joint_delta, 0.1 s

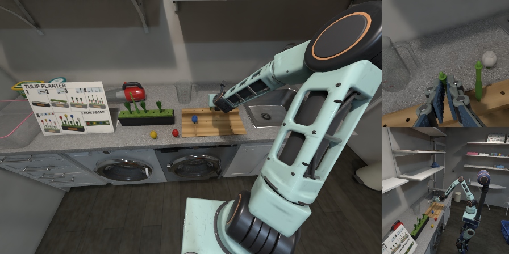R joints 29 36 41 123 25 -32 139, 660 64 148, 82 8 -56, 10 -99 0, 7. Torso joints 430. Base. Camera -3 142 652, 64 6 -77, 9 -100 0

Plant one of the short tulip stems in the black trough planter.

R501493501500504505499493 B500500500
